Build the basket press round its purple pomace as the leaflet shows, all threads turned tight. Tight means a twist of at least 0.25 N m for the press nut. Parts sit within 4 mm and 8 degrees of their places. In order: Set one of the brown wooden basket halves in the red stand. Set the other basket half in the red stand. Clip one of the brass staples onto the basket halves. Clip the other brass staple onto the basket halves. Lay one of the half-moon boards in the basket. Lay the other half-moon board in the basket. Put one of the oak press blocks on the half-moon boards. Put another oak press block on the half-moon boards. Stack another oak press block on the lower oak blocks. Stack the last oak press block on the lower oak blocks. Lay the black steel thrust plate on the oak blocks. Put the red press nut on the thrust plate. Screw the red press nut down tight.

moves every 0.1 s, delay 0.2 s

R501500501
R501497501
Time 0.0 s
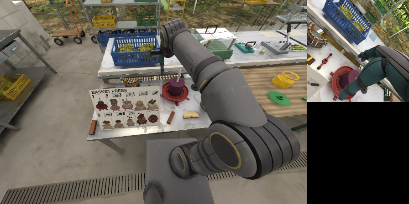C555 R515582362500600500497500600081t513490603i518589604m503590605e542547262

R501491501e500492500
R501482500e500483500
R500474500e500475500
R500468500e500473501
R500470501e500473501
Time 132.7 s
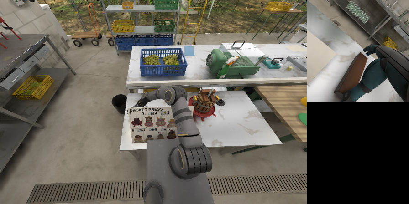C555 R467700360500599488400500499081t513470590i518609591m503610592e531599327

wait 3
Rt500505504i500494504m500495504
hold
Ri500494504m500495504
Rt500502502i500496503m500495504
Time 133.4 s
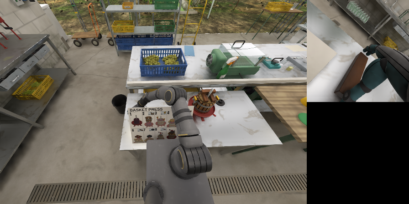C555 R467700360500599488400500499081t513471591i518606593m503608594e531599327

Ri500497503m500495504
Rt500501502i500497503m500494504
Rt500503502i500496503m500494504
Rt500504503i500494504m500494504
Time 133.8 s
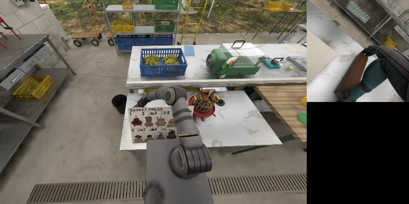C555 R467700360500599488400500499081t513475595i518601597m503601599e531599327

Rt500504502i500493504m500494503
Rt500501501i500499501m500496502
Rt500505502i500494502m500497500
Rt500513505i500490503m500495500
Rt500518507i499485505m500492501
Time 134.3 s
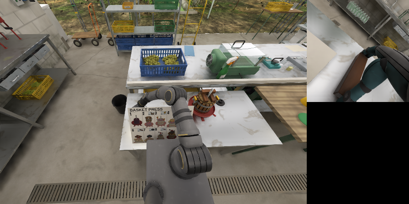C555 R467700360500599488400500499081t513478597i518598600m503595603e531599327

hold
R501495500t500518506i499485505m500490502
R502487501500501500500
R508477505500505500500t500519506
R518469511500513500500
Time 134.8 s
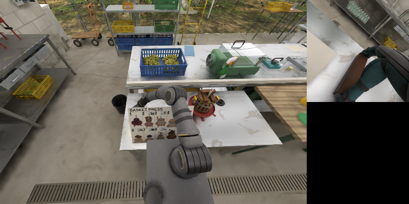C555 R467700360500599488400500499081t513480598i518595601m503594603e531599327

R531463519500521500500
R541458526500529500500
R548454530500534500500
R552452532500536500500
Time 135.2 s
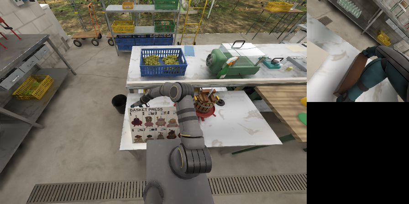C555 R474689364498599488401500516081t513480598i518595601m503594603e536590325

R553452532500537500500
R554453531500537500500
R556454528500537500500
R559455524500537500500
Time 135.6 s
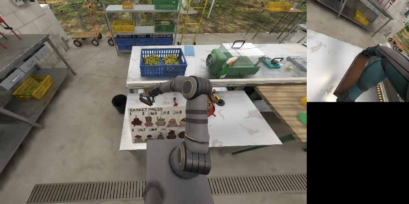C555 R491673375494599490417500556081t513480598i518595601m503594603e545575318

R561456519500537500500
R563457514500537500500
R565459509500536500500
R567461504500535500500
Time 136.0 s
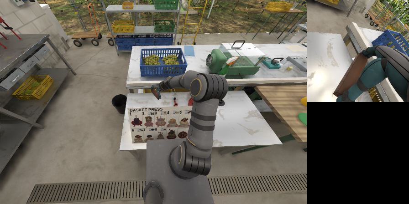C555 R512657383490599494450500586081t513480598i518595601m503594603e547563307

R568464498500534500500t499518505i500486504
R569466493500533499500
R570469488500532499500
R570471485500531499500t498517505m501490502
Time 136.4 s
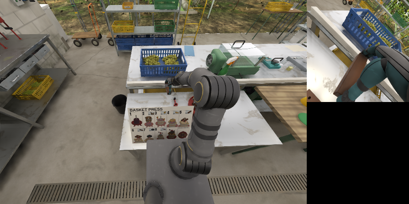C555 R535644384487599499490500600081t513481599i518595601m503594603e545555295

R570472482499531500500
R570472481499532500500
R570472481499533499500
R569471482499535499500
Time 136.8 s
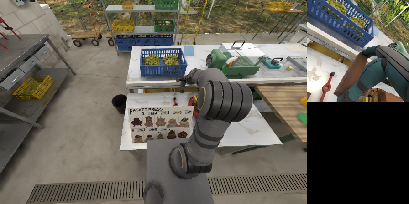C555 R559633379487599504528500596081t513481599i518595600m504595603e543550285

R566471484499536499500
R562472485499538499500t500516505m500489502
R556474487499538498500
R549476489499538498500
